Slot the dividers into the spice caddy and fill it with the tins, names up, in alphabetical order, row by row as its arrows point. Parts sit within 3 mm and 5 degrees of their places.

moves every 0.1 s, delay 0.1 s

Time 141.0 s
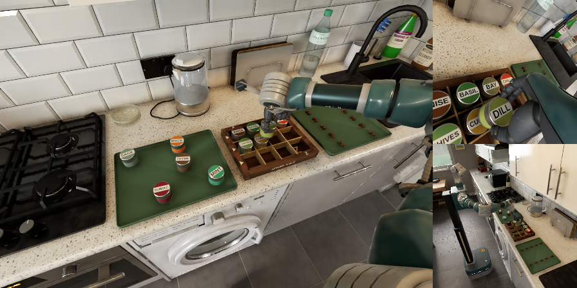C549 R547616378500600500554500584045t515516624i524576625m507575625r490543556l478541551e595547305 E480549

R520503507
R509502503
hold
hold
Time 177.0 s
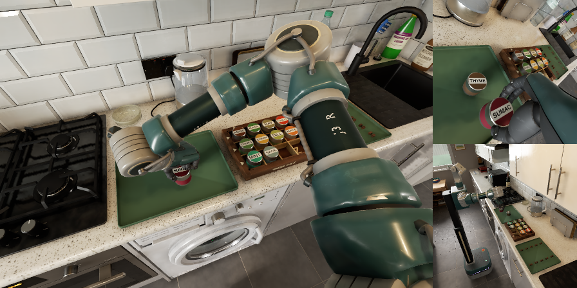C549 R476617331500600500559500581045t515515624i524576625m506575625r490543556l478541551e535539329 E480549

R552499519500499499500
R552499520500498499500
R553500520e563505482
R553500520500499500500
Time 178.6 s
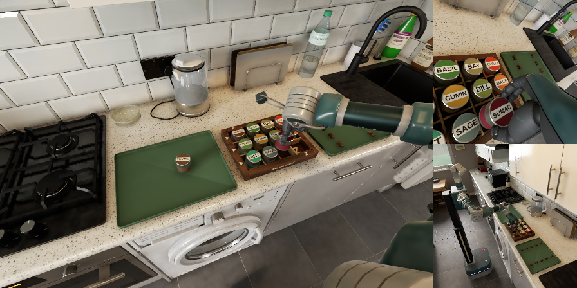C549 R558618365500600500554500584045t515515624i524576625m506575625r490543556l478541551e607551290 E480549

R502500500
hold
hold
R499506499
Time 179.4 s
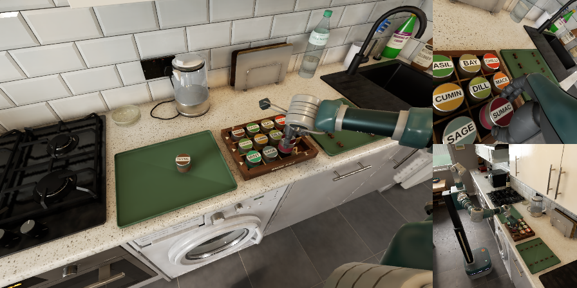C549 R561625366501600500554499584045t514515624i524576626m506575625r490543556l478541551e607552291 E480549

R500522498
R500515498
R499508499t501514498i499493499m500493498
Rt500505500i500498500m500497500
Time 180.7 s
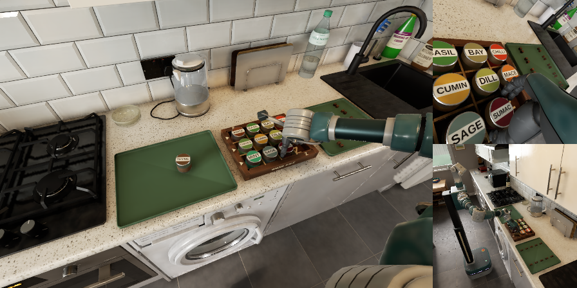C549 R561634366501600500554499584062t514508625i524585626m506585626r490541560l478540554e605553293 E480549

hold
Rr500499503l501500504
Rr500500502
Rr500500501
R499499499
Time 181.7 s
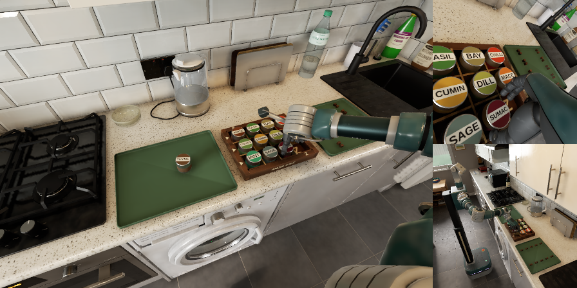C549 R561630366501600500554499584062t514508625i524585626m506585626r490540566l479539560e606553292 E480549

R466486494500502500500
R453492492500504500500
R447496491500505500500t500499500
R445498490499506500500
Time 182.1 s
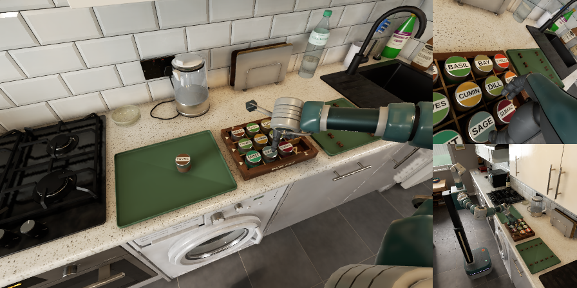C549 R546624364500600501558499582065t515507625i523587626m506587626r490540566l479539560e597550303 E480549

R445499490499506500500e457494538
R445499490500506500500e454494536
R445499490500506499500
R445499490500506500500
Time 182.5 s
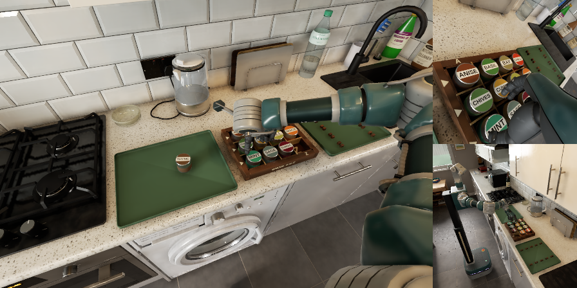C549 R527624361500600500563500577066t515506625i523587626m506587626r490540566l479539560e585548314 E480549

R445500490500506500500
R445499491501506500500
R445499490500506500500
R444499490500506500500
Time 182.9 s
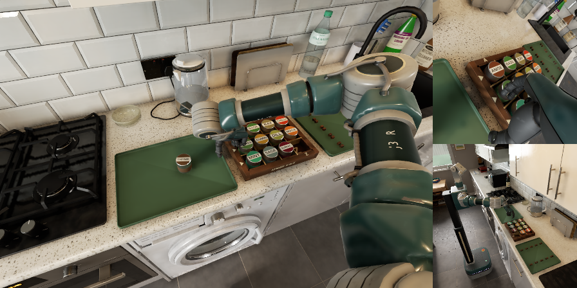C549 R505624357500600500570499572066t515506625i523587626m506587626r490540566l479539560e564549325 E480549

R444500490500506500500
R447500491501506500500
R452501492500505500500
R461502493
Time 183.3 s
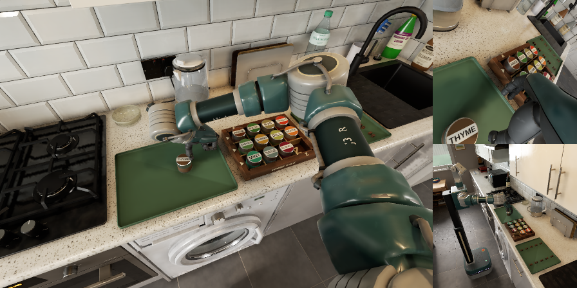C549 R483624354501600500576499565066t515506625i523587626m506587626r490540566l479539560e542552330 E480549

R474503495500501500500
R486503497
R494501498
hold
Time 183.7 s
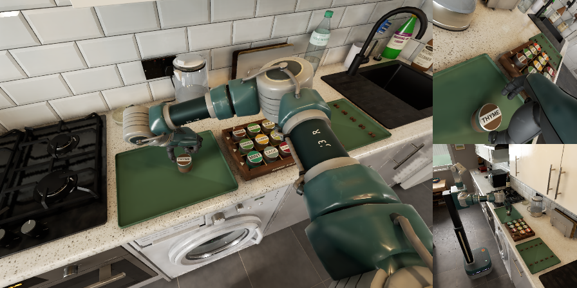C549 R472626352501600500577500563066t515506625i523587626m506587626r490540566l479539560e531554330 E480549

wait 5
R499500498
hold
hold
hold
R498508498501501500500
R497517498t500502500i500499500m500497500
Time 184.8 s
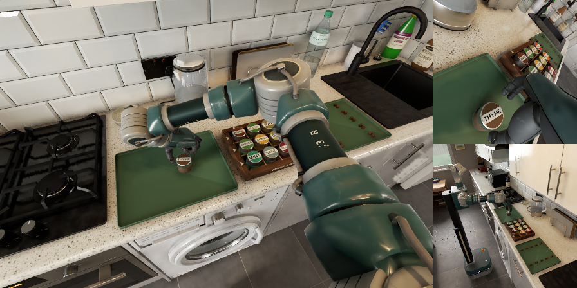C549 R471626352500600500577500563066t515506625i523587626m506587626r490540566l479539560e530554330 E480549

R498522497500501500500t500505500i500497500m500495500
R499519498m500495500
R500512498t500504500i500497500m500495500
Rt500504500i500496500m500494500
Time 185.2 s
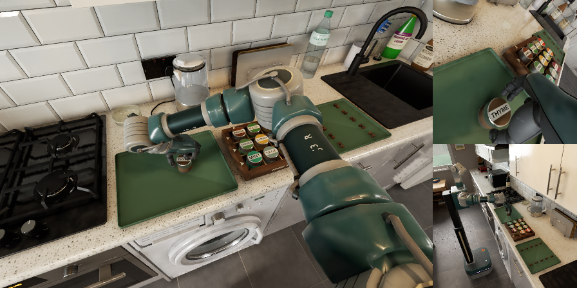C549 R470633352500600500578500562059t515510625i523584626m506582626r490540566l479539560e528558330 E480549

R499500499t500504500m500494500
Rt500504500i500496500m500494500
Rt500504500i500495500m500494500
Rt500499500i500495500m500499500
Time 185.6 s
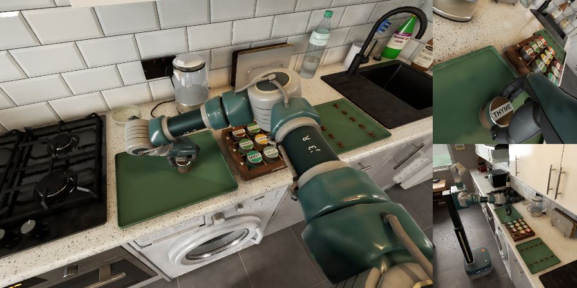C549 R470635352500600500578500562049t515514625i523580626m506576626r490540566l479539560e528559330 E480549

Ri500494500m500500499
Rt500505499i500498499m500496498
Rt500513498i500496499m500493498r500500498l500500498
Rt501519497i500494499m500491498r500500497
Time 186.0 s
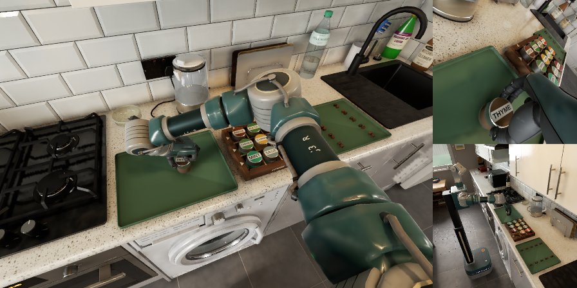C549 R470635352500600500578500562048t515513624i523576626m506575625r490540566l479539560e528559330 E480549

Rt501519497i499492499m500491498r500500497l501500497
Ri499491499m500489498r500500497
R500498499r500500497l501501498
R500491499r500500497l500500498
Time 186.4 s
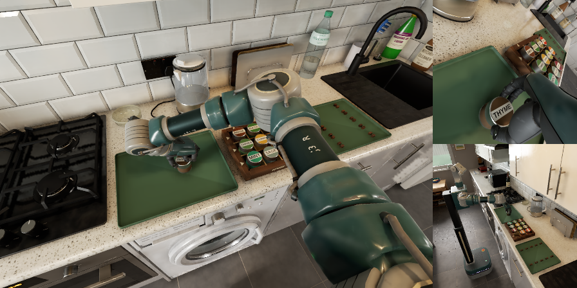C549 R470635352500600500578500562045t515515624i524576625m506574625r490540563l479539557e528559330 E480549

R500481499r500500497l500500498
R500470499
R502464499r500501497l500501498
R514466501e514465500
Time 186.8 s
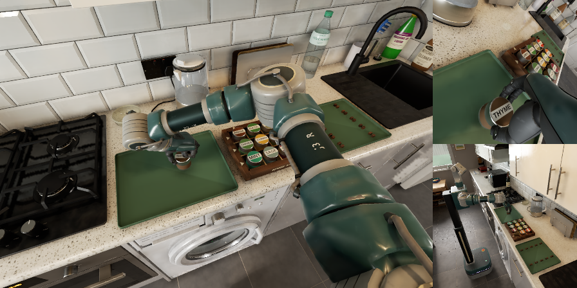C549 R470628352500600500578500562045t515515624i524576626m506574626r490540559l479540554e529556330 E480549

R528474503500499500500e526466499
R544484507500497500500r500501499l500501498
R554493508499495500500
R560496510499494500500
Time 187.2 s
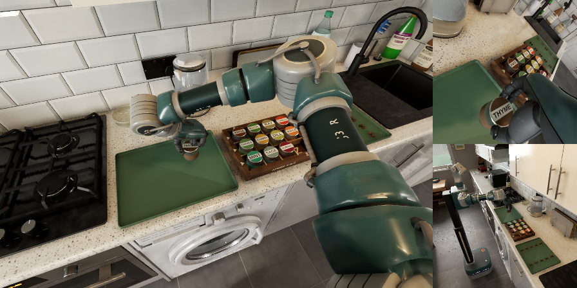C549 R481617353500600501577500564045t515515624i524576626m506574626r490541557l478541552e540544330 E480549

R560499509500494500500t502519497r500501499
R559499509500494500500
R558500508500494499500
R558499509500494499500
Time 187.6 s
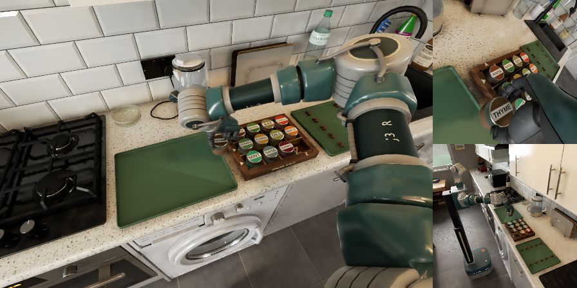C549 R504617358499600500571500570045t516515624i524576626m506574626r490542556l478542551e564542325 E480549

R558500509500495500500
R559499510500495500500
R559499510501494500500
R558499510501494500500
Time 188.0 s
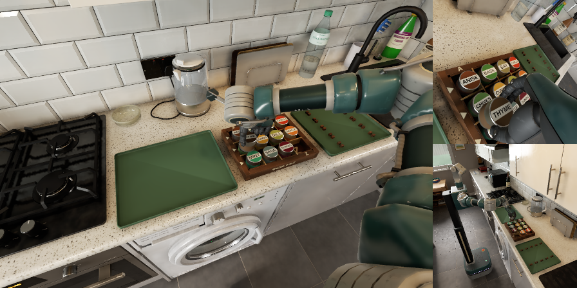C549 R528617362500600500566500575045t516515624i524576626m506574626r490543556l478542551e586544313 E480549

R558499509501494500500
R558499510500494500500
R558500510500494500500
R555500510501495500500
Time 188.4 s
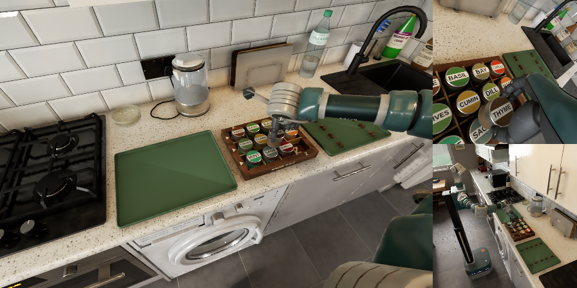C549 R555617367500600500558500581045t516515624i524576626m506574626r490543556l478542551e605550293 E480549

R549501508
R536502505501498499500
R523503503
R510502501
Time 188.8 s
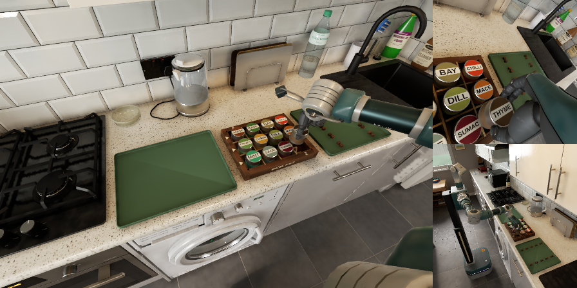C549 R572617370500600500555500584045t516515624i524576626m506574626r490543556l478542551e610553285 E480549

R503500500500500500500
hold
hold
hold
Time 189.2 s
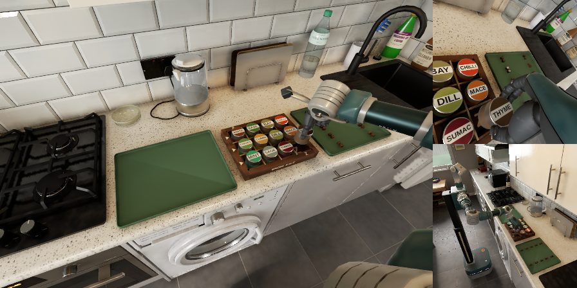C549 R576618371500600500554500584045t516515624i524576626m506574626r490543556l478542551e611553283 E480549

R500506499500500499500
R501514499500501498500
R501523499500501498500
R501527499500501498500
R500527498
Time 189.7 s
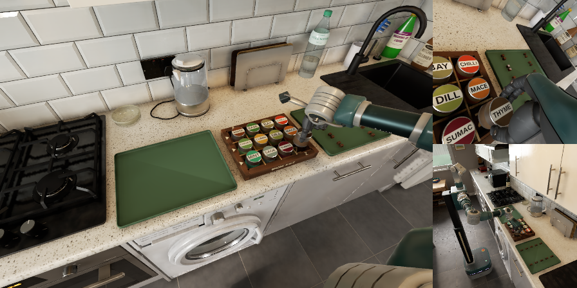C549 R576623371502600500555499583045t516515624i524576626m506574626r490543556l478542551e610553285 E480549

R500522498
R500514498500500500500
R499507498t500514498i499494499m500492497
Rt500505500i500498500m500497499
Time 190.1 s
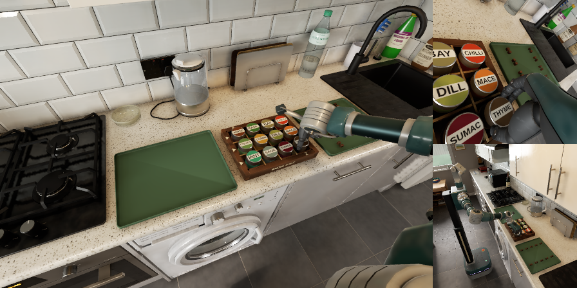C549 R576633371503600500555499583045t516515624i524576626m506574626r490543556l478542551e608554288 E480549

R499499499t500499500i500501500m500501500
Rt500499500i500501500m500501500
Rt500499500i500502500m500502500
Rt500498500i500503500m500502500
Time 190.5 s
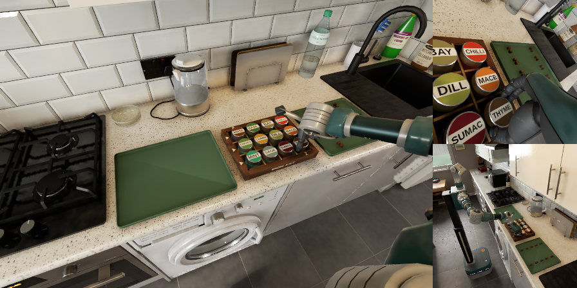C549 R576634371503600500555499583048t516513624i524577626m506575626r490543556l478542551e608554288 E480549

Rt500495500i500506500m500507500r500499501l500499501
Rt500495500i500507500m500509500r500497503
Rt499498500r500498506l501498505
Rl501499504
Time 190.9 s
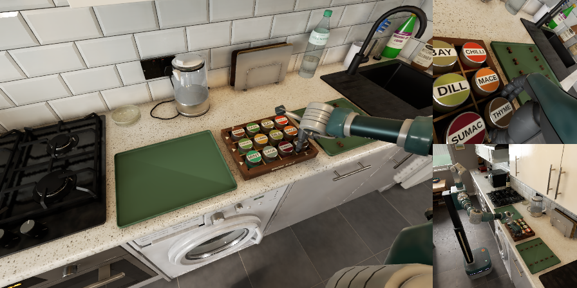C549 R576633371503600500555499583059t516509624i524583626m506582626r490541557l478541552e608554288 E480549

R499495498r500500503
R499489498r500500502l500500502
R500478498r500500502
R500466497r500500502l500500502
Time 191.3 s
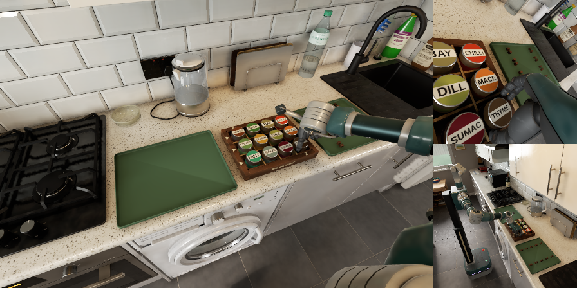C549 R576632371503600500555498583062t515508624i524585626m506585626r490540563l479540556e609554288 E480549

R502458490t500494500i500506500m500506500r500500502
R505455480t500489500i500511500m500511500r500500502l500500502
R509460471t500485500i500515500m500515500
R511468467t500485498i500514498m500515499
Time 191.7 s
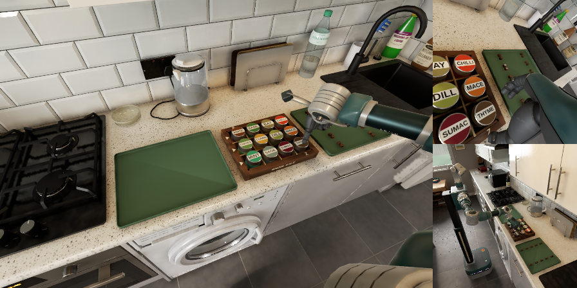C549 R578617368503600500555498583074t515503625i524592626m507591626r490540565l478539558e612554280 E480549

R510478470l501500501
R507486477
R503492487
R501496494
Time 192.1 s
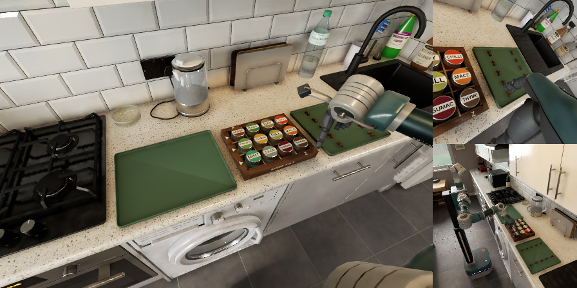C549 R582607357503600500555498583096t515488623i524602626m507606625r490540566l479539560e616558269 E480549

hold
hold
hold
hold
hold
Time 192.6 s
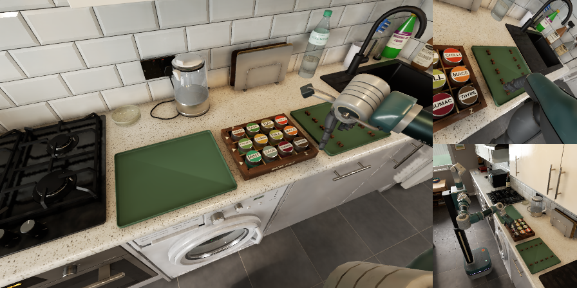C549 R582606355503600499555499583096t515488623i524602626m507606625r490540566l479539560e617558267 E480549

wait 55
Ri500504499
hold
hold
hold
hold
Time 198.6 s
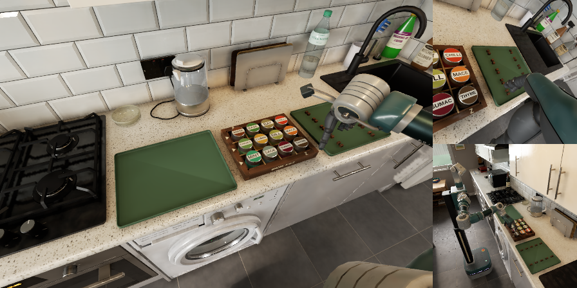C549 R582606355503600499555499583096t515488623i524606624m507606625r490540566l479539560e617558267 E480549

hold
hold
hold
hold
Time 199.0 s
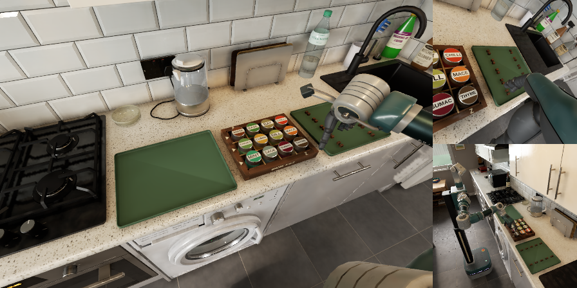C549 R582606355503600499555499583096t515488623i524606624m507606625r490540566l479539560e617558267 E480549

hold
hold
hold
hold
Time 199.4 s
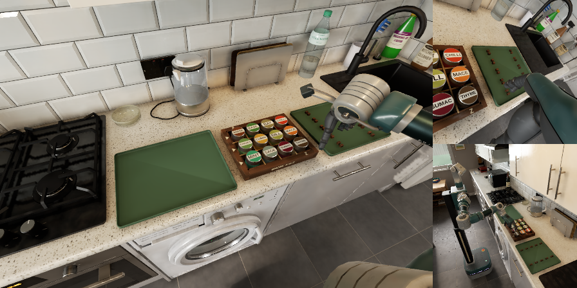C549 R582606355503600499555499583096t515488623i524606624m507606625r490540566l479539560e617558267 E480549

done
